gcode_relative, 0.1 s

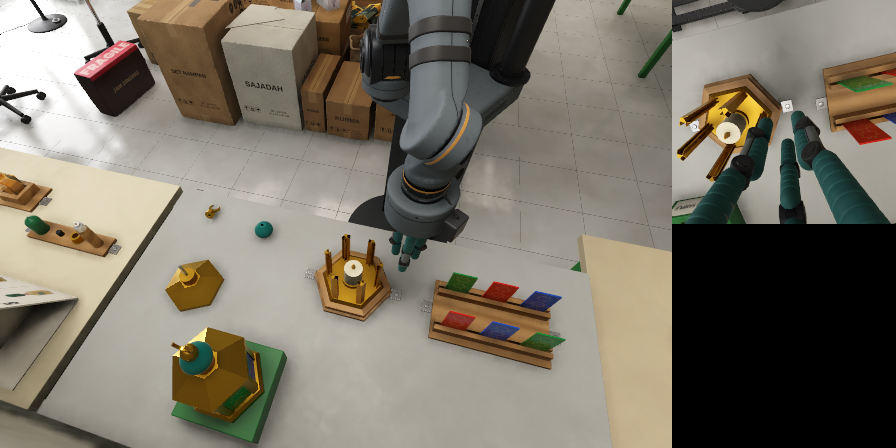R 435 290 144, -1 0 -100, -87 49 1, 26. Base. Camera 737 443 718, -37 -42 -83, -73 69 -2

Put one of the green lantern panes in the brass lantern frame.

G91 G1 X-15.9 Y18.5 Z-3.3
